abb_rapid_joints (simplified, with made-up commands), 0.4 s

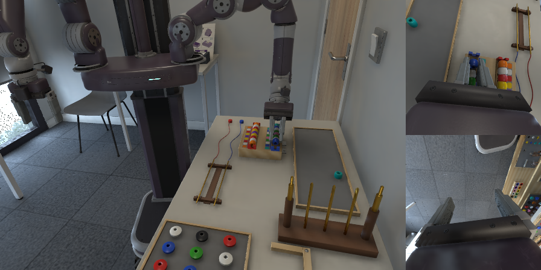R joints 17 1 37 118 0 23 -17, 316 -265 204, 0 0 -100, 0 100 0, 94. L joints 79 62 10 108 86 45 1, 279 480 64, 68 -18 -71, -25 -97 1, 21. Torso joints 778. Base. Camera 1039 290 519, -87 -6 -49, -3 100 -8
T_ROB_R: MoveAbsJ [16.9,1.2,37.3,118.4,0.1,23.2,-17.0], v10, fine, tool0;
T_ROB_R: g_MoveTo 94.0;
T_ROB_L: MoveAbsJ [78.8,61.7,10.1,108.0,86.1,45.1,1.1], v10, fine, tool0;
T_ROB_L: g_MoveTo 20.8;
Set_torso [777.8];
Set_base [0.0,0.0,0.0];

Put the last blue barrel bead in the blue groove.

T_ROB_R: MoveAbsJ [16.9,1.1,37.3,118.4,0.0,23.2,-17.0], v10, fine, tool0;
T_ROB_L: MoveAbsJ [79.4,62.3,10.3,107.3,85.7,45.0,0.8], v20, fine, tool0;
T_ROB_L: g_MoveTo 17.8;
Set_base [0.0,-0.1,0.0];
